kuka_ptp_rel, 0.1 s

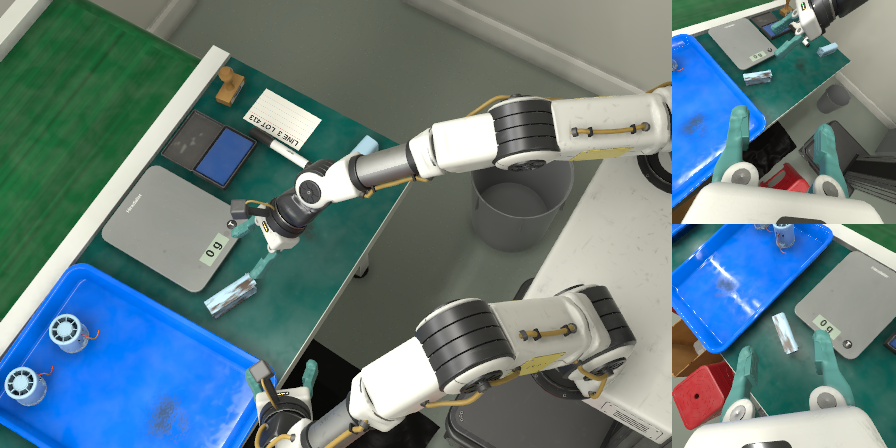R joints -44 68 -14 56 64 22 112, 575 255 150, 41 56 -72, 84 -55 5, 61. L joints 55 36 -1 103 -125 -71 -141, 402 410 230, 52 -60 -61, -77 -63 -4, 72. Torso joints 666. Camera 76 642 1642, 25 -31 -92, -85 -53 -5

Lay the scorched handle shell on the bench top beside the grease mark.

R: PTP_REL {A1 0.06, A2 0.18, A3 0.15, A4 0.05, A5 0.33, A6 -0.19, A7 -0.44}
L: PTP_REL {A1 -0.01, A2 0.31, A3 -0.01, A4 -0.14, A5 0.06, A6 0.10, A7 -0.15}
SET_torso({t1 -9.4})
